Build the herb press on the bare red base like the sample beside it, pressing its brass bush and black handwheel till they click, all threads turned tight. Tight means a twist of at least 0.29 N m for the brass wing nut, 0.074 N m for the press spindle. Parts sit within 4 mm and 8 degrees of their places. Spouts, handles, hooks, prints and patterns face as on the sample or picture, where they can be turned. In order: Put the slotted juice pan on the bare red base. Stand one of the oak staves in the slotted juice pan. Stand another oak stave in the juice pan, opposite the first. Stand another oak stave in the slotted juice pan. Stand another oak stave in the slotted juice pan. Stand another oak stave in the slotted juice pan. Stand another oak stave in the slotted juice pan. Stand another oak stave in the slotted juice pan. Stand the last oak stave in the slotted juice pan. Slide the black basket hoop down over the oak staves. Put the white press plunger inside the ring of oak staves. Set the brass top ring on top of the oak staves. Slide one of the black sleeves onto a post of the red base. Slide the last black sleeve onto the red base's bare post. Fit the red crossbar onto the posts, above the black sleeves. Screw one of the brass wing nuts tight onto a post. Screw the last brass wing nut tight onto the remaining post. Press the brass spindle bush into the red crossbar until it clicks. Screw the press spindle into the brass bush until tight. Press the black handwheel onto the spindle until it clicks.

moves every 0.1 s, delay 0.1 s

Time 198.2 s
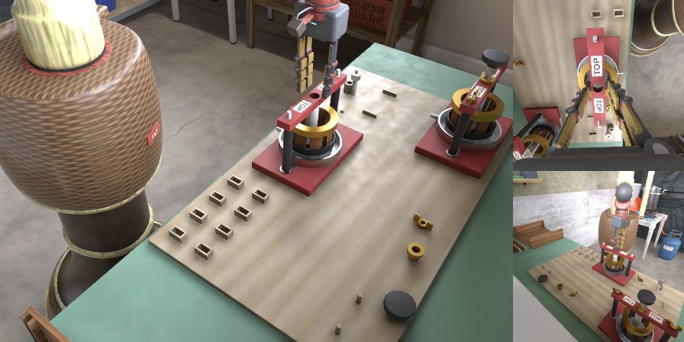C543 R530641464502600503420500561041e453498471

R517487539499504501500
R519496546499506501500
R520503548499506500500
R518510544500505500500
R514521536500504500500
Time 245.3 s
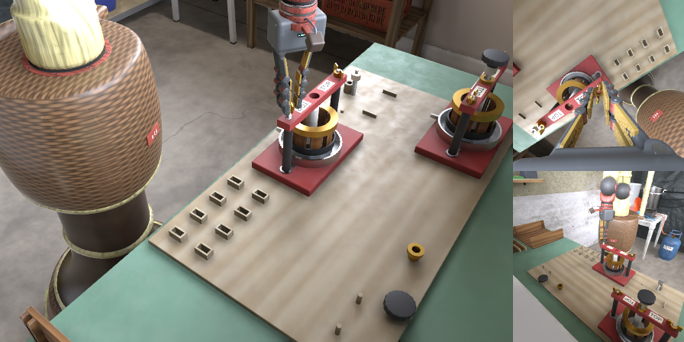C543 R515638443499600500406499465017e445494463

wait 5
R499499499
R499501499
R499503499
R499504499500500499500
R499504499
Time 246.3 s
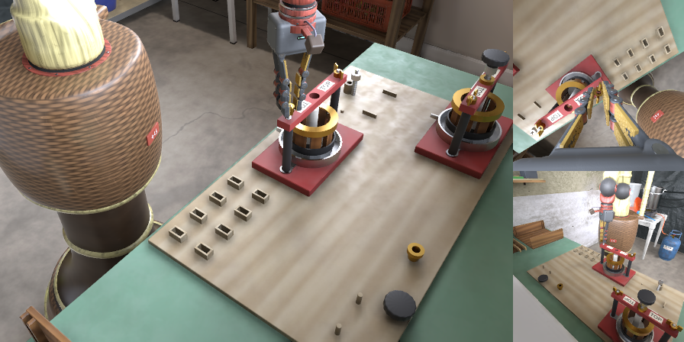C543 R515639443499600500406499465017e446495463

R499503500
R499503499
R499504499
R499504499
R499504499
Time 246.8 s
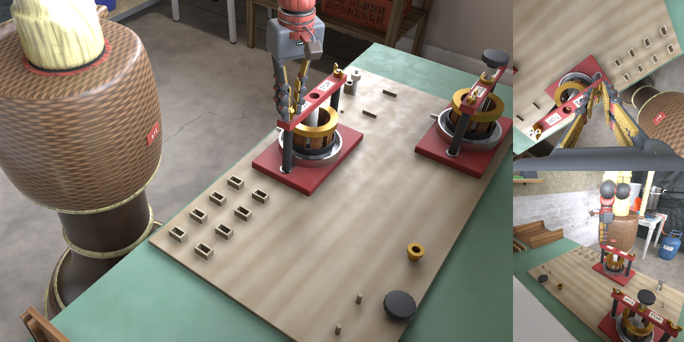C543 R515642443499600500406499465017e447496463

hold
R499498499
hold
hold
hold
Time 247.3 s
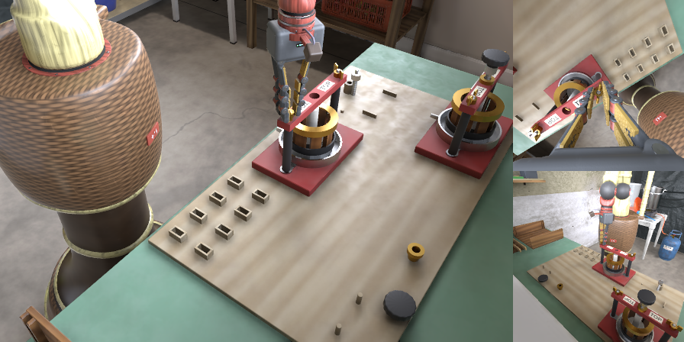C543 R515643443499600500406499465017e447496463

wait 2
R499498499500522500507
R499498499499544500500
R499498499499554500500
R499498499499554500500
R499498499499554500500
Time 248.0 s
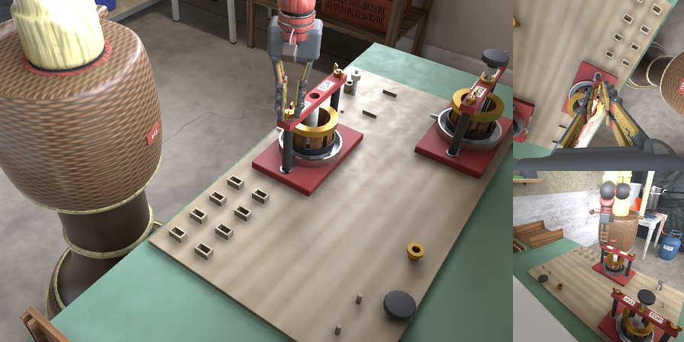C543 R515643443499600500403499524017e447496463

R499498499499555500500
R499498499499555500500
R499499499499554500500
R499499499499554500500
R499499499499555500500
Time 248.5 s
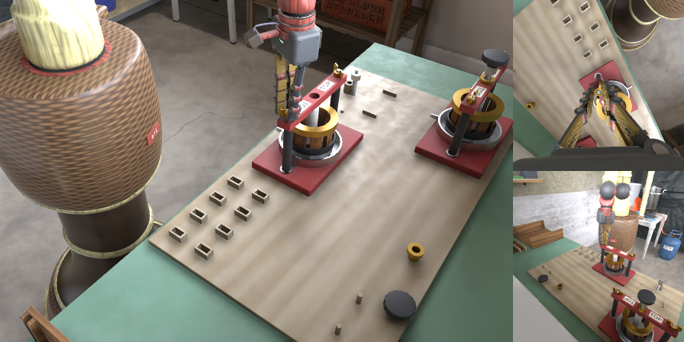C543 R515643443499600500467499594017e447496463

R499499499499555500500
R499499499499555500500
R499499499499554500500
R499499499499554500500
R499499499498555500500
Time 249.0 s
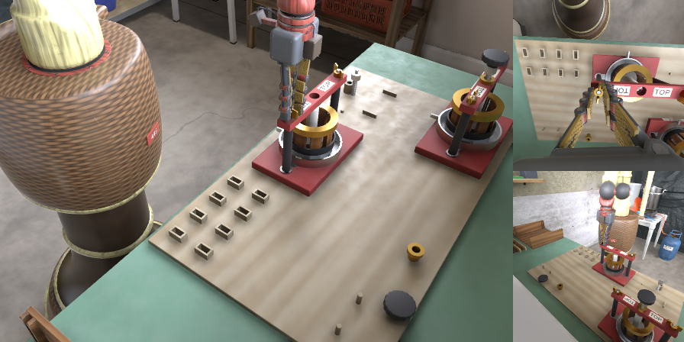C543 R515643443499600501561500580017e447496462

R499499499498555500500
R499499499499554500500
R499499499499554500500
R499499498499555500500
R499499498499555500500
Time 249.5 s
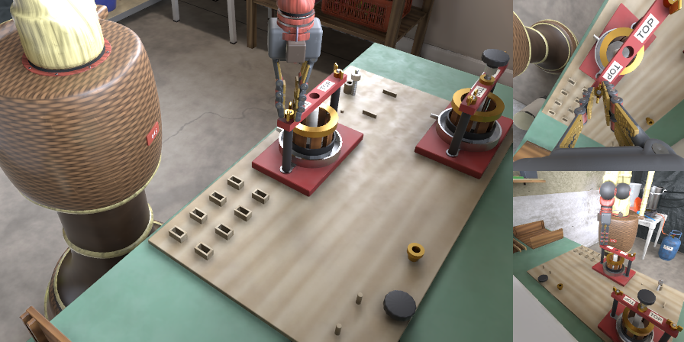C543 R515643443499600500600501493017e447496463

R499499498499555500500
R499499498499554500500
R499499498499554500500
R499499498499555500500
R499499498499555500500
